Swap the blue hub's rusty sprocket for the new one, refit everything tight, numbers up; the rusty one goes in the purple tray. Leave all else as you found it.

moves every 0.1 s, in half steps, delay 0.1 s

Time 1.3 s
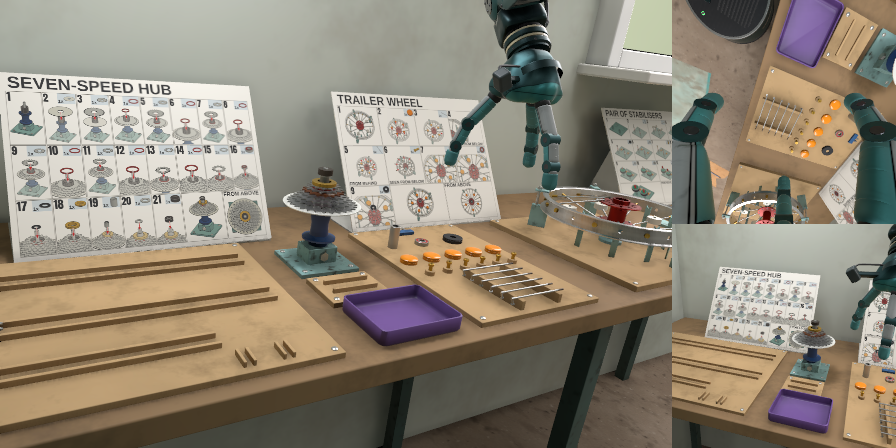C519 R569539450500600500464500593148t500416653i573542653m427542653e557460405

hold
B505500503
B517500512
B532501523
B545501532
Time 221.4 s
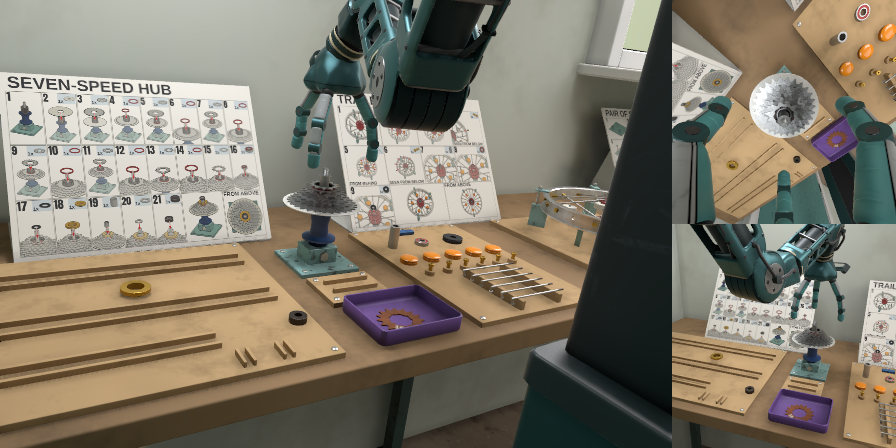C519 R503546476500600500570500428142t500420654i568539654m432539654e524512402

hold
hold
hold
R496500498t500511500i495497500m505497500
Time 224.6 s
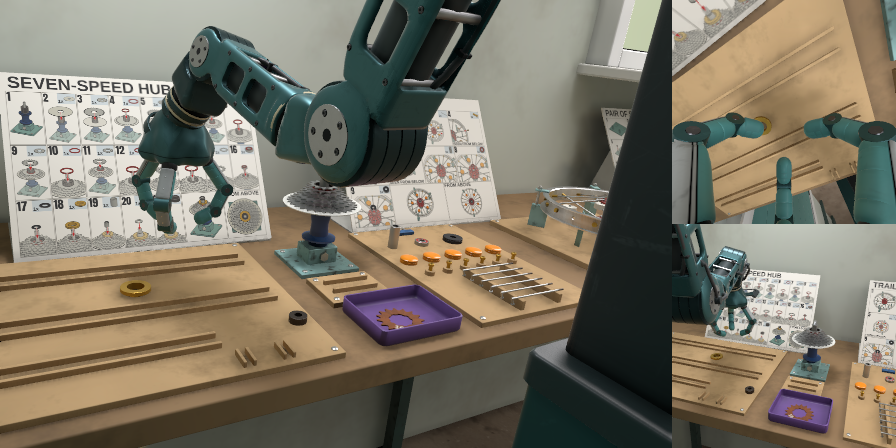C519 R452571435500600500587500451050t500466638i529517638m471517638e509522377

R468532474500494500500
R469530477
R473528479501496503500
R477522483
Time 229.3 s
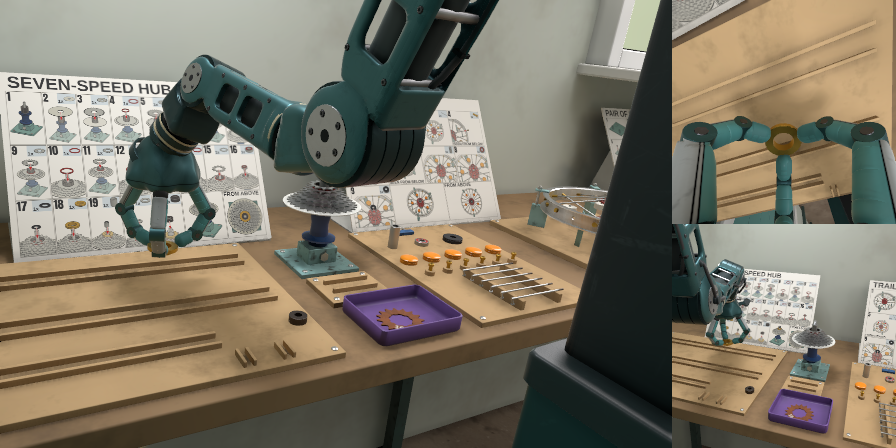C519 R451577434500600500594501467034t500475636i522513636m478513636e510522377

R567440553500476500500t500507496i492497495m509496495
R567440553500476500500i491497495m509496495
R567442553499476497500i491497495m509496495
R567444553499476497500i491497495m509496495
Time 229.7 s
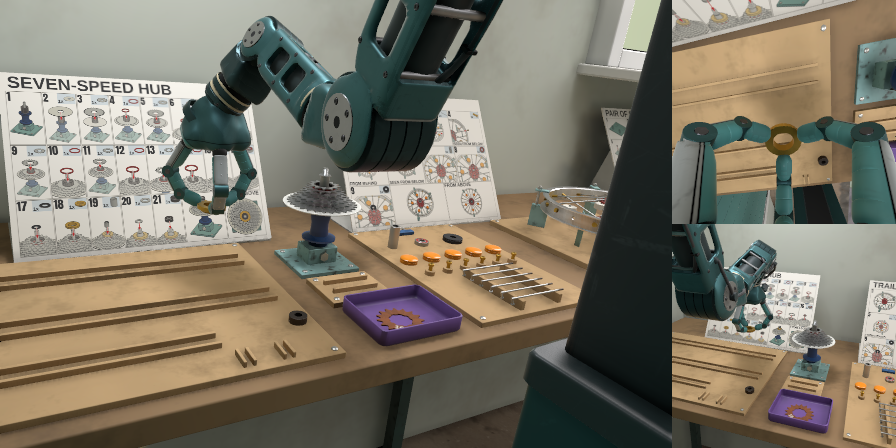C519 R465564446499600500599501484034t500475636i522513636m478513636e513520385

R568446554498476499500i491497495m509496495
R570450555498476499500i491497495m509496495
R572454556500474500500i491497495m509496495
R576462558500474500500i491497495m510496495
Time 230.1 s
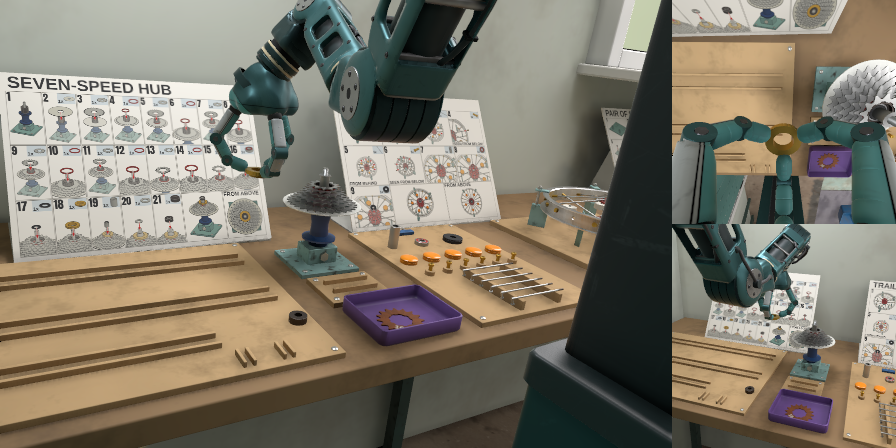C519 R480553457500600500600500502034t500475636i522513636m478513636e516514397

R577472559499474497500i491497496m510496495
R570486555499474497500i491497496m510496495
R559498547500474500500i491497495m510496495
R543508534500472500500i491497495m510496495
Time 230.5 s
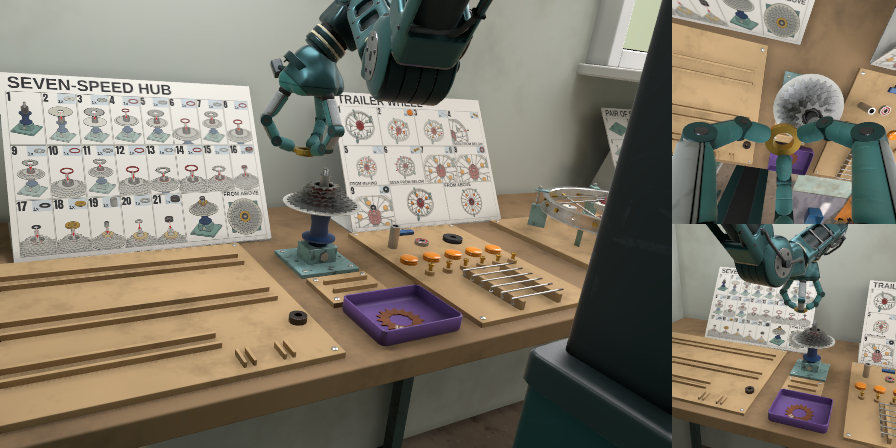C519 R496547470500600500598500522034t500475636i522513636m478513636e522505410

R527514521501468498500i491497495m510496495
R512520511501466498500i491497495m510496494
R506522506500466500500i491497495m510496494
R504522502500468500500i491497495m510496494
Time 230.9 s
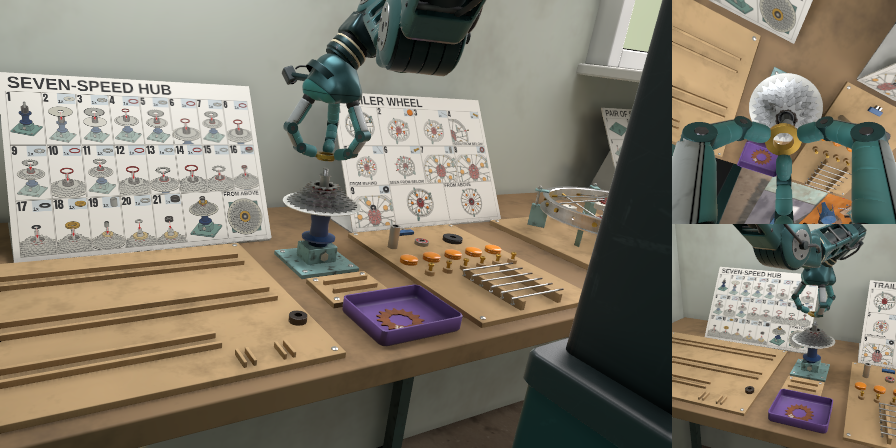C519 R502550475500600500590500544034t500475636i522513636m478513636e525497417

R502520501500472500500i491498495m510496495
R500516500500478500500t500506497i492499497m508497496
R498508499500486500500t500505497i494499497m507498496
R498504499i494499497m507498496
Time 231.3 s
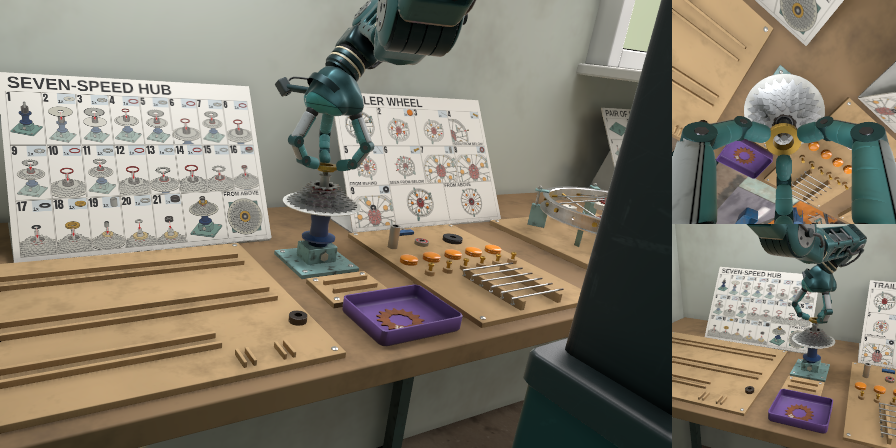C519 R503554476500600500579501562034t500475636i522513636m478513636e524492421

Ri494499497m507498496
Ri494499497m507498496
Ri494499497m507498496
Ri494499497m507498496
R501500503i494500497m507498497
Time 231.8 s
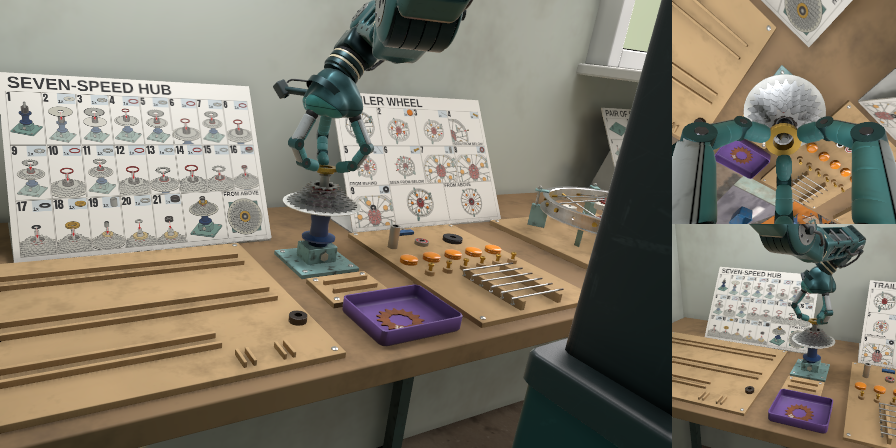C519 R503555475500600499577501564034t500475636i522513636m478513635e523492422

R501502503i494500497m507498497
R501506503i494500497m507498497
R502510501i494500497m507498496
R500510500i494500497m507498496
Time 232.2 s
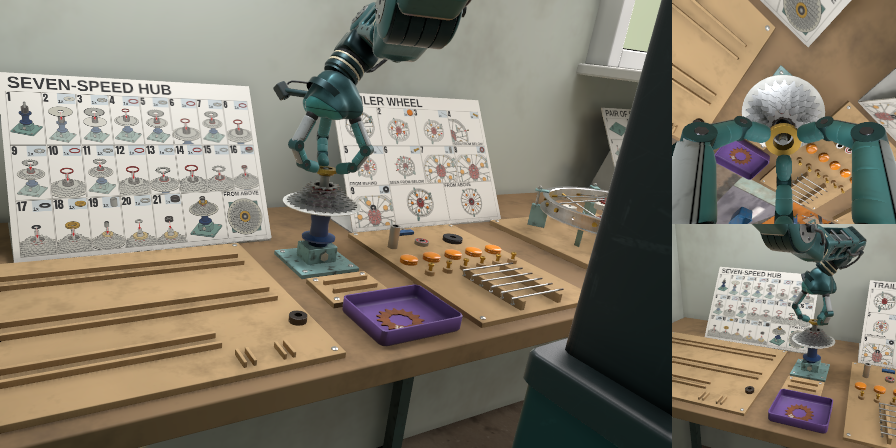C519 R503555476500600499577501564034t500475636i522513636m478513636e523491422

R500514500i494500497m507498496
R500514500i494500498m507498497
R500514500i494500498m507498497
R500512500i494500498m507498497
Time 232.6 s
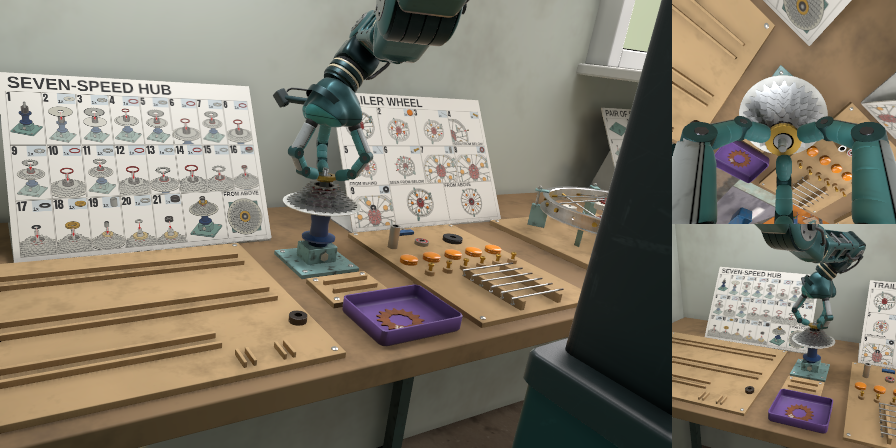C519 R503558476500600499577501564034t500475636i522513636m478513635e523490423

R500508500503502499500i494500497m507498496
R500504500502520501500i494500497m507498496
R500502500500544500500t500506497i493500497m508497496
R502502501500570500500i492499496m509497495
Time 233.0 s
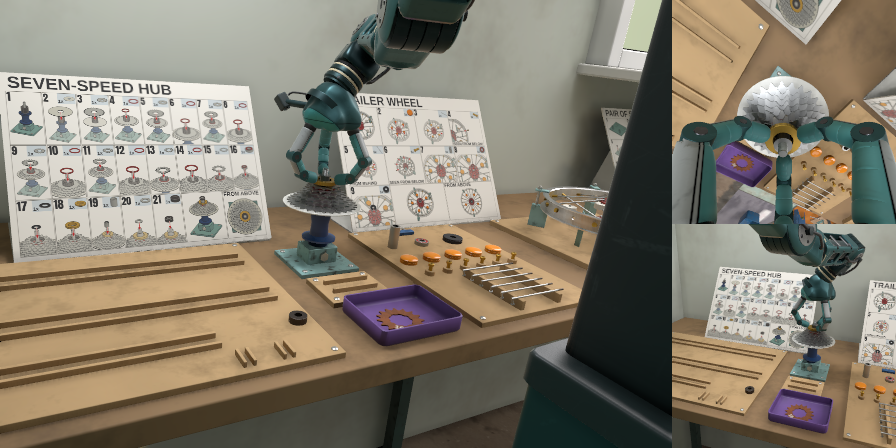C519 R503560476500600500583500555034t500474636i521512636m478513635e524492421

R502502501500590500500t500508497i491499496m510496495
R500502500500600500500t500508496i491499496m510496495
R500502500500604500500i491499496m510496494
R499502502500604500500i491499496m510496494
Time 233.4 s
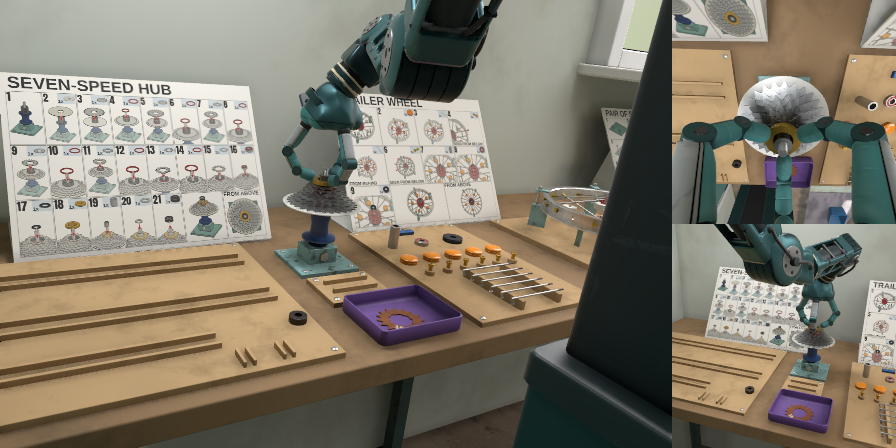C519 R503560476500600500600500492034t500474636i521512636m478513636e526505411

R499502502500602500500i491499496m510496494
R499502502503602499500i491499496m510496494
R499502502503598499500i491499496m510496494
R498502504502580501500i491499496m510496494
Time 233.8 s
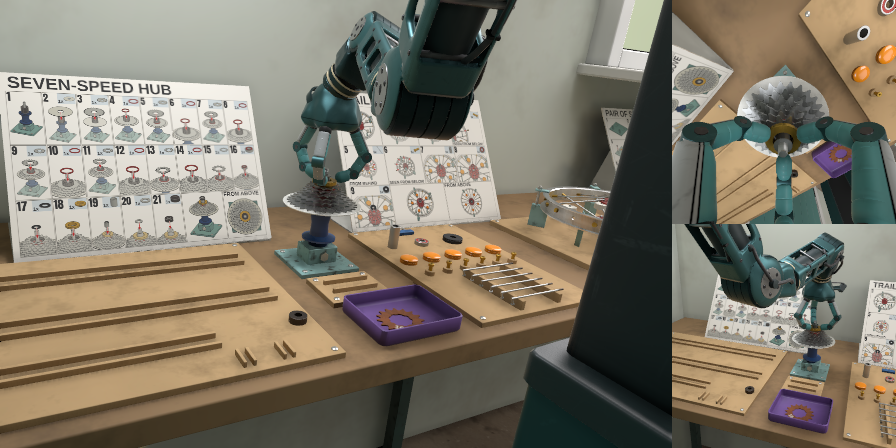C519 R503560476500600500567500426034t500474636i521512636m478513636e525514400

R498502504500560500500i491499496m510496494
R498502504500532500500i491499496m510496494
Ri491499496m510496494
R498500504501502498500i491499496m510496494
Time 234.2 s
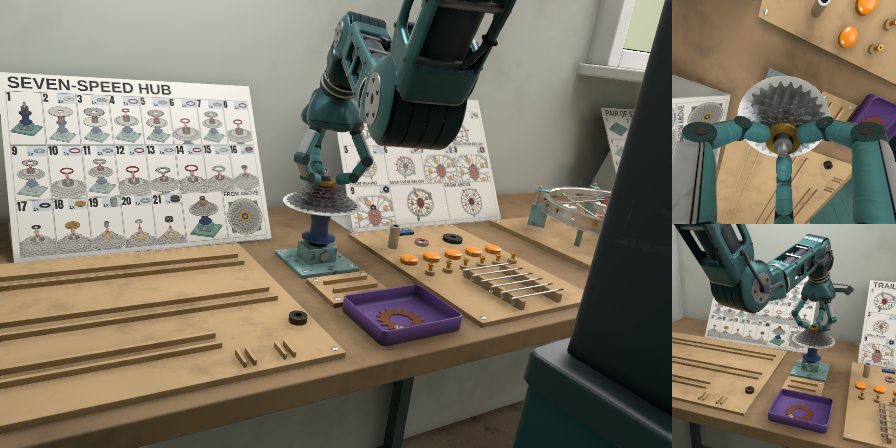C519 R503560476499600500536500407034t500474636i521512635m478513636e522516396

Ri491499496m510496494
Ri491499496m511496494
Rt500506497i493499497m508497496
Rt500502499i498500499m503499499
Rt500499500i501500500m499500500
Rt500498500i501501500m499501500
R498502504t500497500i502501500m498501500
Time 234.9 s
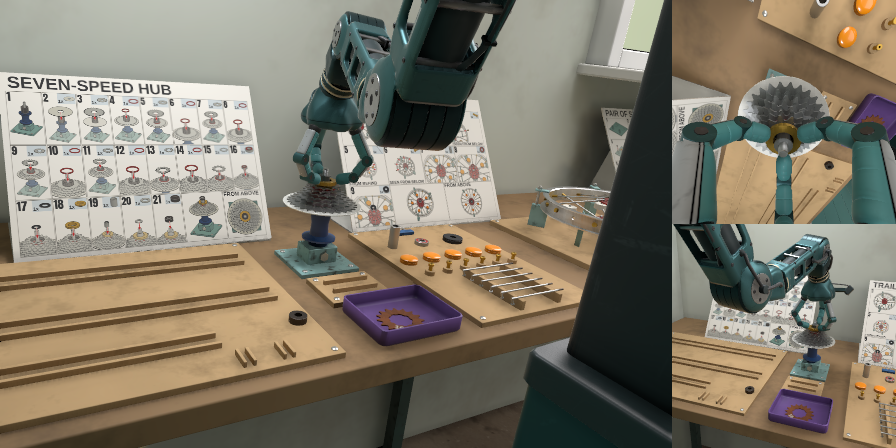C519 R503560476500600501536501407035t500474636i522513636m478513636e522516396

Rt500497500i502501500m498501500
Rt500497500i503502500m497502500
Ri503502500
Ri502501500
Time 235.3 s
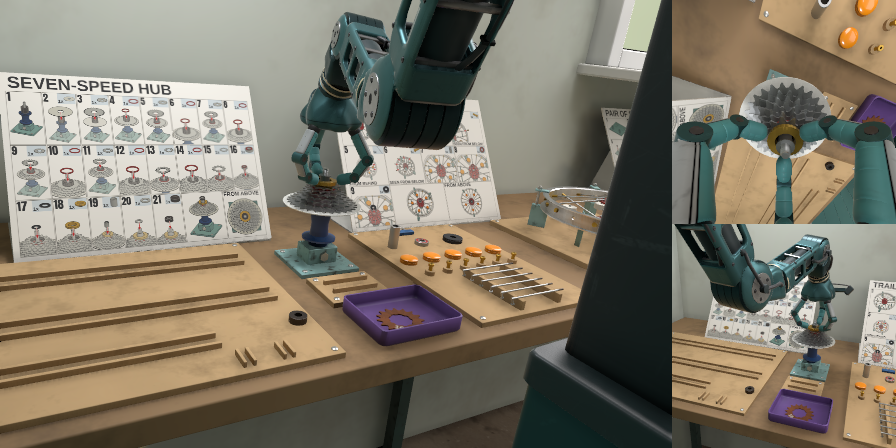C519 R503560476500600500536500407042t500470636i525514636m475515636e522516396

hold
R500500500500496500500i500500501
R501500498500484500500m500500501
R502500496500464500500i500500501
R502500496498432499500
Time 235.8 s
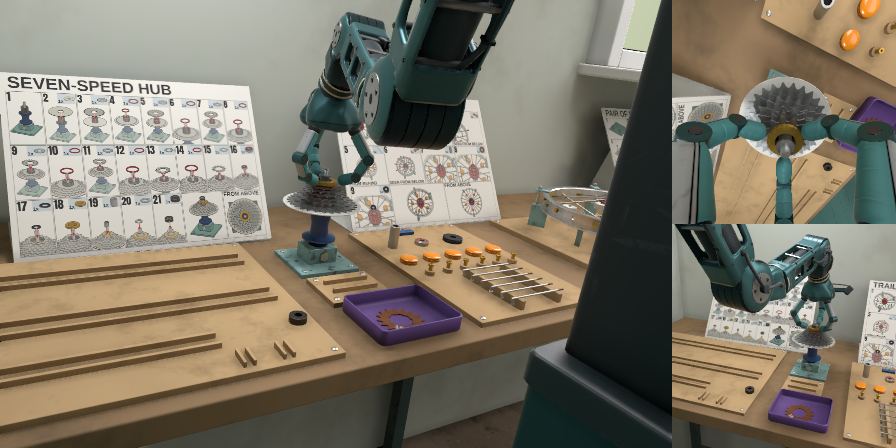C519 R503560476500600500541500409044t500470636i526515636m474515636e522516396

R501500498498404499500
R500500500499392502500
R501500503499388502500
R501500503500388500500
